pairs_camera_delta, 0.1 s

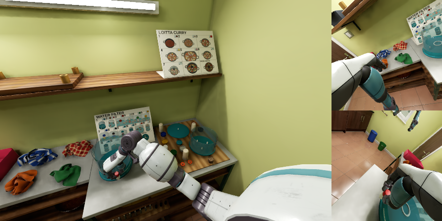R -279 360 686, -5 80 60, -92 20 -33, 12, tips 19 40 152, 34 70 154, 8 74 154. L -589 340 359, 0 86 51, 55 43 -72, 119, tips 21 13 152, 30 -130 154, 6 -130 154. Base. Head -33 31. Camera 762, 0 -86 -52

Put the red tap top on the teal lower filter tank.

R: position x=+2 y=+14 z=+5 rotation rx=-0.5 ry=+0.1 rz=-0.6 grip=-12 thumb thumb_x=+6 thumb_y=+32 thumb_z=-12 index index_x=-3 index_y=-16 index_z=-6 middle middle_x=+0 middle_y=-15 middle_z=-7 | L: position x=+0 y=+0 z=+0 | base forward=+0 left=+0 turn_left=+0.0
